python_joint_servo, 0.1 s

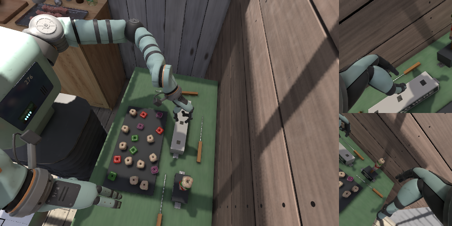R joints 92 87 -48 130 -129 108 -148, 426 -226 352, 0 0 -100, 100 0 0, 81, tips 13 -10 103, 18 89 104, 3 90 105. L joints 77 50 -61 96 77 -76 93, 595 88 171, -1 -27 -96, -100 1 1, 14, tips 13 -20 104, 14 -57 104, 5 -37 61. Torso joints 235. Base. Camera 566 -229 751, -4 51 -86, 98 17 6
right.servo_j([1.600, 1.513, -0.833, 2.265, -2.245, 1.886, -2.582])
right.gripper.move(0.081)
right.move_thumb(0.013, -0.010, 0.103)
right.move_index(0.018, 0.089, 0.104)
right.move_middle(0.003, 0.090, 0.105)
left.servo_j([1.344, 0.868, -1.064, 1.681, 1.350, -1.333, 1.615])
left.gripper.move(0.014)
left.move_thumb(0.013, -0.020, 0.104)
left.move_index(0.014, -0.057, 0.104)
left.move_middle(0.005, -0.037, 0.061)
torso.move(0.235)
base.move(0.000, 0.000, 0.000)

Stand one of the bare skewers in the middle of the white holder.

right.servo_j([1.600, 1.513, -0.833, 2.265, -2.244, 1.886, -2.581])
left.servo_j([1.287, 0.768, -1.051, 1.481, 1.265, -1.158, 1.466])
left.gripper.move(0.018)
left.move_thumb(0.012, -0.017, 0.105)
left.move_index(0.013, -0.062, 0.105)
left.move_middle(0.005, -0.037, 0.063)
